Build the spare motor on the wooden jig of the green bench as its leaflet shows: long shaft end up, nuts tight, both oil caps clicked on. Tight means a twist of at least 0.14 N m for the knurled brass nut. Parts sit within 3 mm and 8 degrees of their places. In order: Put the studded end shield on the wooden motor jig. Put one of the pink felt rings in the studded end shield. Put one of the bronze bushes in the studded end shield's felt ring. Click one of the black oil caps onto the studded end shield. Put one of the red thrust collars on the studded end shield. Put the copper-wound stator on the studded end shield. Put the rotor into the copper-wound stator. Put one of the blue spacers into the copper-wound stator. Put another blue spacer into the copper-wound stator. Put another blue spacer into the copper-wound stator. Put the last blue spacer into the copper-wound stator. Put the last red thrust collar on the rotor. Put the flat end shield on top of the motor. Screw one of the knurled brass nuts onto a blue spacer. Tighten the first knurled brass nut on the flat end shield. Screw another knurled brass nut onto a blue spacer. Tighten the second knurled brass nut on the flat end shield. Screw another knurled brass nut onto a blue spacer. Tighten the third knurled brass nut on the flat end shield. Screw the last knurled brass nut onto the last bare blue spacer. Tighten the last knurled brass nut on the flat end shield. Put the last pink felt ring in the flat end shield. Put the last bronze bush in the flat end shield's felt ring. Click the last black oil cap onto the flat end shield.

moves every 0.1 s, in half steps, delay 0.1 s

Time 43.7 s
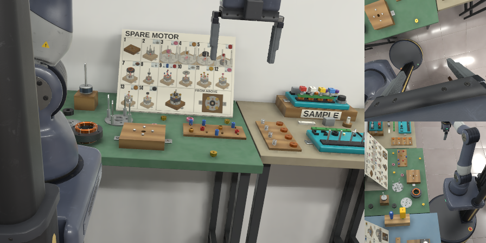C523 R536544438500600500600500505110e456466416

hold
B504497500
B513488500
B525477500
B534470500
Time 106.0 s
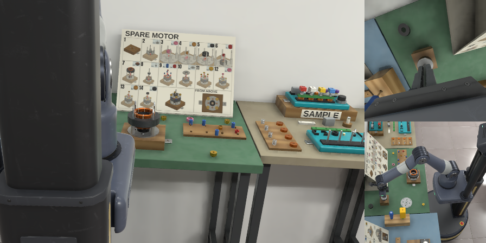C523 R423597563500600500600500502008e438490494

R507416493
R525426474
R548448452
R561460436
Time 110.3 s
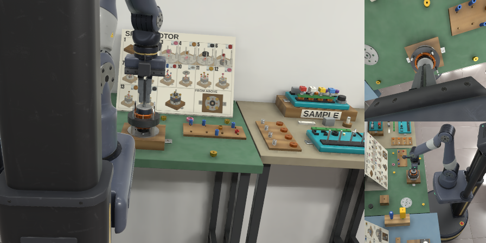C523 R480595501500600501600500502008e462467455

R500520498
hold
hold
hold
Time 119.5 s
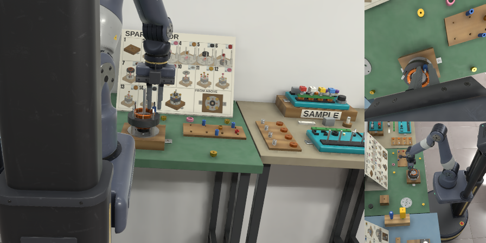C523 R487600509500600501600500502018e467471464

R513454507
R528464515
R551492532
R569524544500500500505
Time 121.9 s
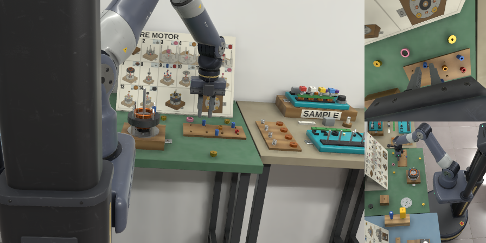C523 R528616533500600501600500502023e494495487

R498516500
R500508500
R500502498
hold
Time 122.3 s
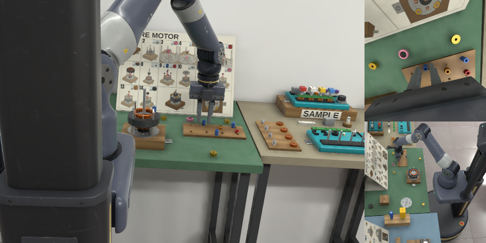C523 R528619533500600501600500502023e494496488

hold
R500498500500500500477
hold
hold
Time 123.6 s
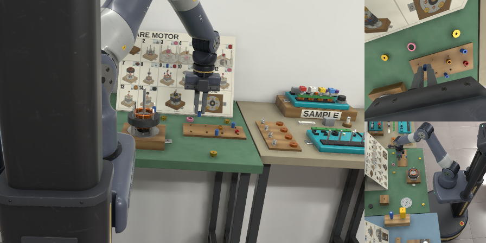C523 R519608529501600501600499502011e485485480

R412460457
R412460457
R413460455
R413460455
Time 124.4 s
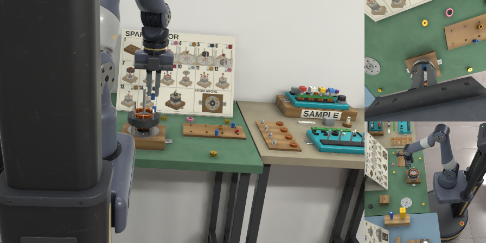C523 R481590512501600501600499502011e461468457

R457498480
R481516490
R494516497
hold
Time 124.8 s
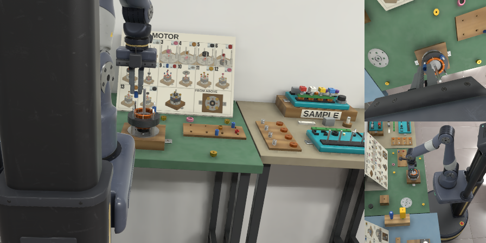C523 R473591508500600501600500502011e459467455

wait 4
R502500500
hold
R502500500
hold
hold
hold
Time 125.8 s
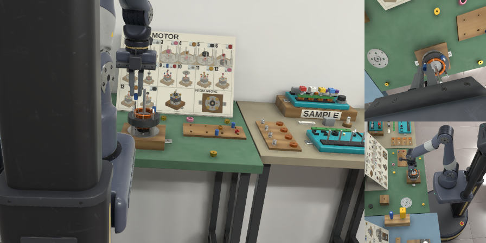C523 R473591509500600501600500502011e459467455

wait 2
R500508498
R500516500
R500528500
R500538500
R500536500
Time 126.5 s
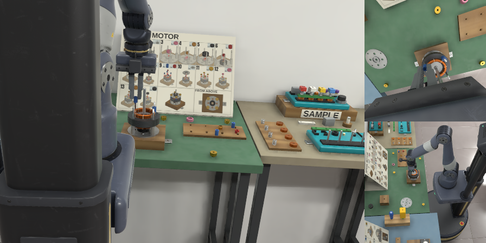C523 R473596508500600501600500502011e461469461

R500526498
R500514498
hold
hold
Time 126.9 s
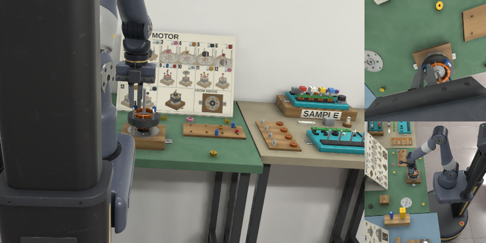C523 R473601508500600501600500502011e462470464

R500500500500500500510
R500500500500500500507
hold
hold
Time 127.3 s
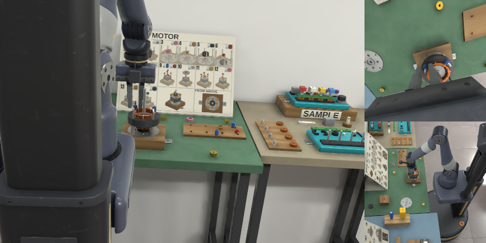C523 R473601508500600501600500502018e461470464

hold
hold
R502482500
R504462501
R512448500
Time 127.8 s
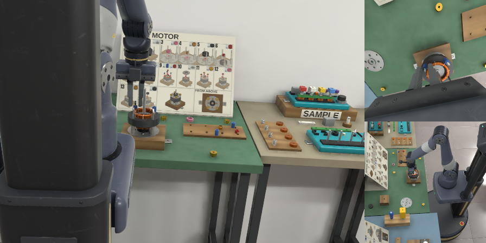C523 R473597509500600501600500502018e461469460

R526446501
R554466506
R581494511500500500505
R593516511
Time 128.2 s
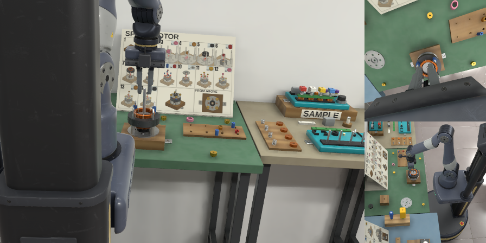C523 R484590510500600501600500502018e463468456

R598526510
R599532513
R599532513
R599532513
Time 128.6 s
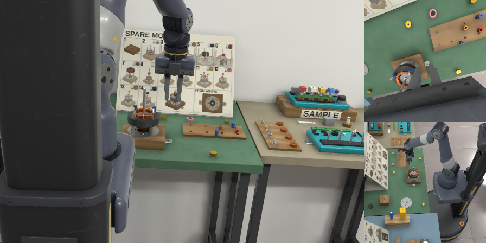C523 R506596512500600501600500502023e475473465

R597530512
R597532512
R596538510
R584548510
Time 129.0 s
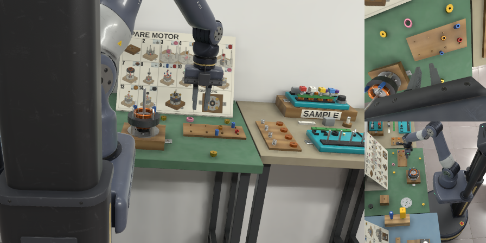C523 R527603514500600501600500502023e489481471

R568556509
R542552504
R518540501
R504520501
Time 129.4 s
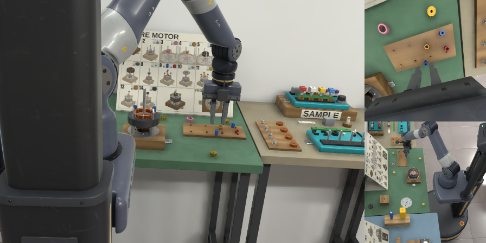C523 R537614515500600501600500502023e498490477

hold
hold
hold
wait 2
R496498499
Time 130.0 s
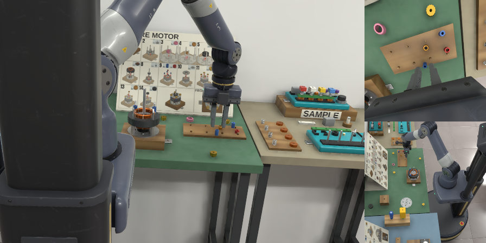C523 R537615515500600501600500502023e499490477

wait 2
R500500498
hold
R498504498
R498514500
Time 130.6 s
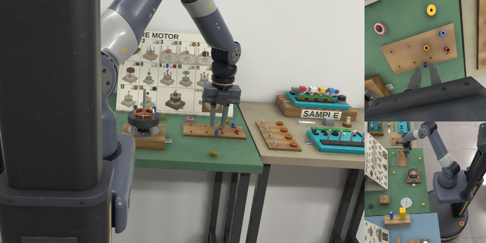C523 R537615515501600501600499502023e499490477

R498520500
R498520500
R498512500
hold
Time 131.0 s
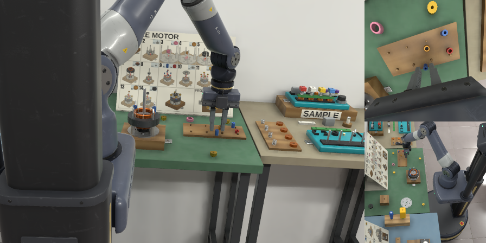C523 R537619515500600501600500502023e500493479

R500500498
R500500498500500500477
hold
hold
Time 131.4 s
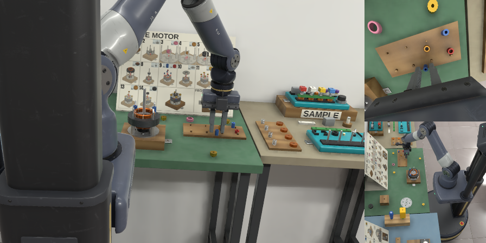C523 R537620515500600501600500502014e500493479

hold
hold
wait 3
R496480497
R491462492
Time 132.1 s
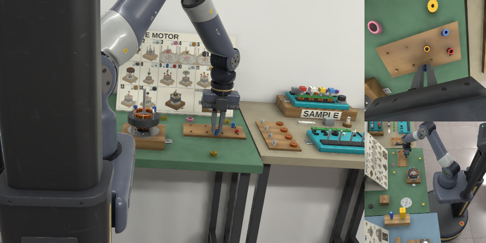C523 R537619515500600501600500502011e499492478

R469454472
R446452453
R431452446
R425454445
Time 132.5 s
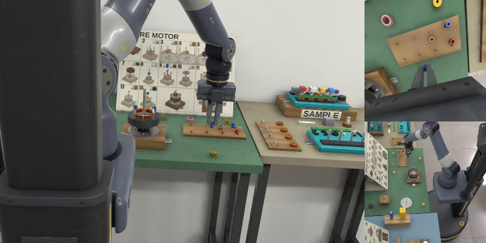C523 R529609508501600501600499502011e490481470

R420456448
R417454454
R415454464
R412454469
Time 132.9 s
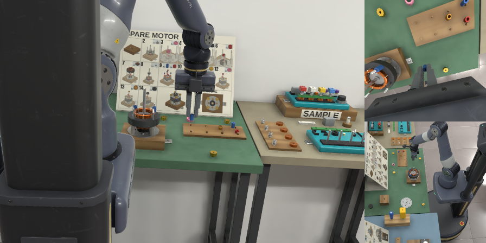C523 R513600499501600501600499502011e480473461

R411456475
R408456481
R407458489
R406462492
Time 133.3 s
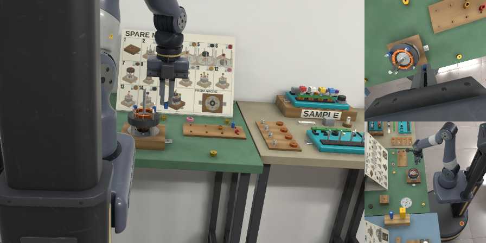C523 R491589494501600501600499502011e461465445

R415484498
R430506503
R458524506
R483530503
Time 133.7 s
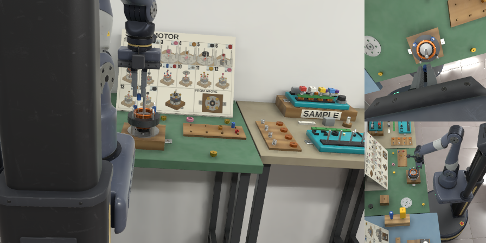C523 R474587494501600501600499502011e457464442

R496522501
hold
hold
hold
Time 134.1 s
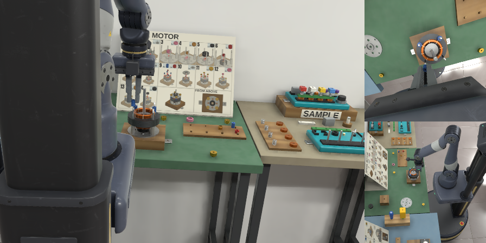C523 R473591494500600501600500502011e458465445

hold
hold
R504500501
hold
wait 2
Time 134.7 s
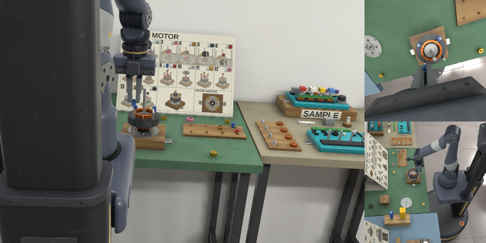C523 R474591494500600501600500502011e458465445

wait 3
R500508500
R500516500
R498528500
R500536500
R500536500
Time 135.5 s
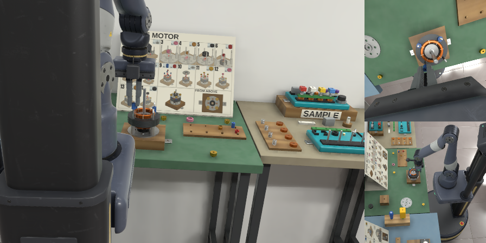C523 R473596494500600501600500502011e460466451

R500526500
R500514500
hold
hold
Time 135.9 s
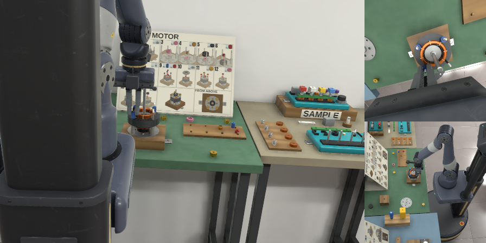C523 R473601494500600501600500502011e461467456

R500500500500500500510
R500500500500500500507
hold
hold
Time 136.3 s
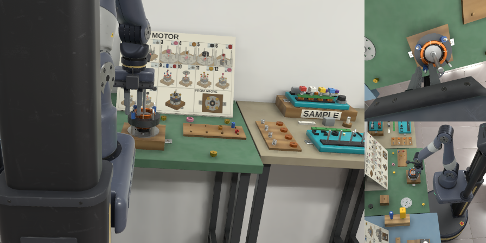C523 R473601495500600501600500502018e461467456

hold
hold
R502480498
R502460498
R510444500
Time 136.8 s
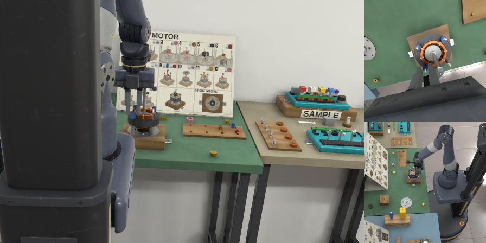C523 R473598494500600501600500502018e459466451

R526438501
R552454504
R576478508498500500505
R591504513
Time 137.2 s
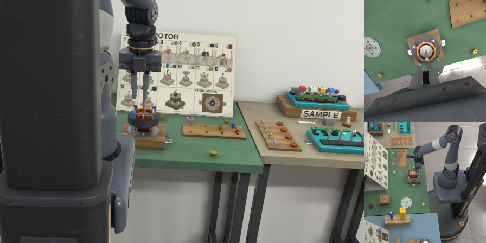C523 R482587495500600501600500502018e459465444

R599520516
R600530523
R599534527
R597534535
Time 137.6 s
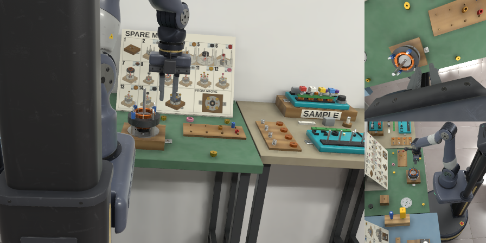C523 R503591498500600500600500502023e472469455

R594534540
R589534545
R588534549
R585534555
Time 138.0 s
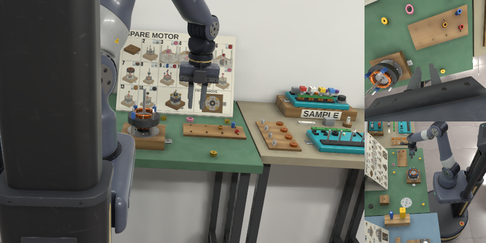C523 R523599507500600500600500502023e486478467

R580534560
R577534565
R575534569
R566532569
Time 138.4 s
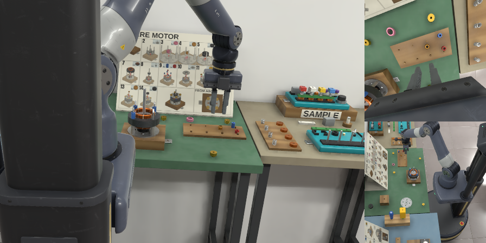C523 R541606520500600500600500502023e498491478

R559532566
R540532546
R520530524
R504516509
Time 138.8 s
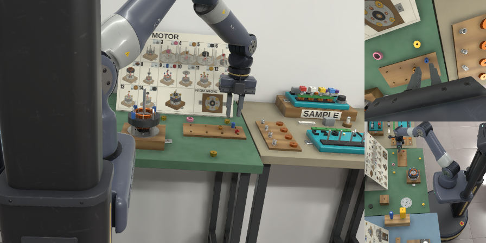C523 R552613531500600500600500502023e505502485

R500504502
hold
hold
hold
hold
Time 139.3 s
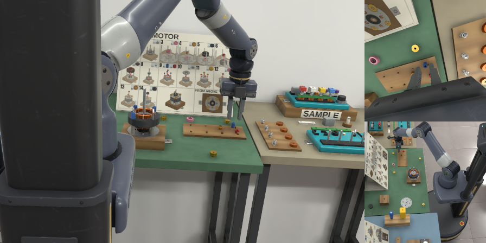C523 R552615532501600500600499502023e505503485

hold
R498498498
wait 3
R498510498
R498520498
R498522498
R500518498
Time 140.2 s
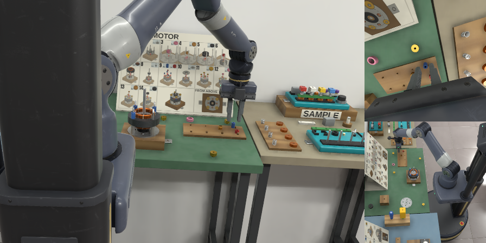C523 R552618532501600500600499502023e506504486

hold
hold
R498498500502500500477
hold
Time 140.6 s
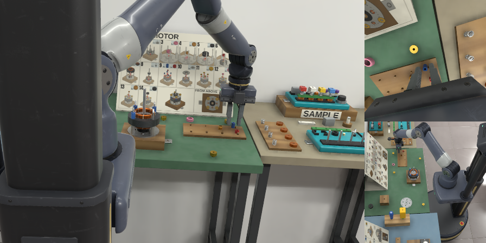C523 R552620532501600500600499502023e506505486

R498498498500500500500
hold
hold
hold
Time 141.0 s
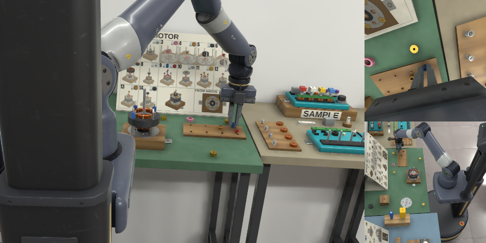C523 R552619532500600500600500502011e506505486

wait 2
R496482497
R489464492
R464454477
R436456462
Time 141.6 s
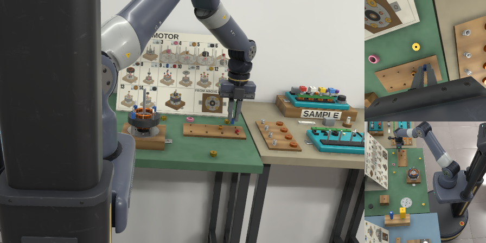C523 R549613530500600501600500502011e503499483

R421458453
R414462447
R414464447
R414462447
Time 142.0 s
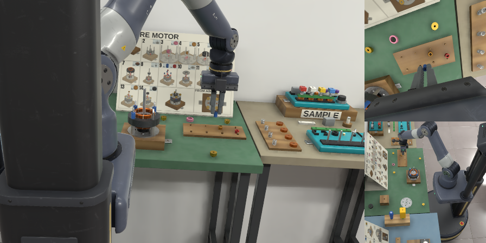C523 R531605520501600501600499502011e491485475

R414462447
R412462447
R413464445
R414464447
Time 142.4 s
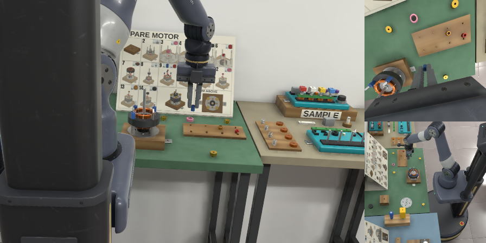C523 R512597509501600501600499502011e478473464

R414462447
R416464450
R421470453
R434480459
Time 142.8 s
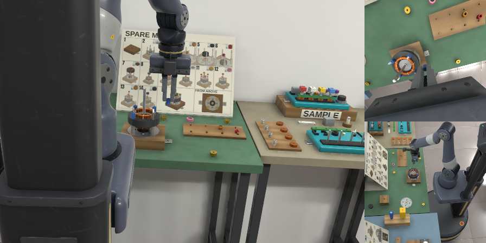C523 R494589498501600501600499502011e465466450

R458500474
R480516488
R493516497
hold
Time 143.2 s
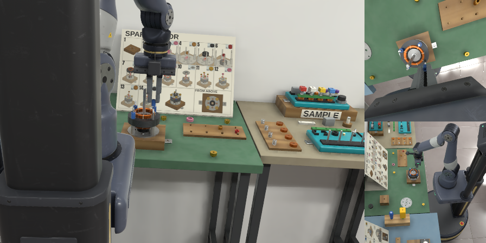C523 R487591494500600501600500502011e462466448

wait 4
R502500500
hold
R502500500
hold
hold
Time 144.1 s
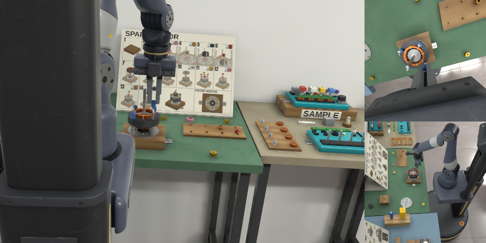C523 R488591495500600501600500502011e462466448

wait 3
R500508500
R500518498
R502528498
R502536498
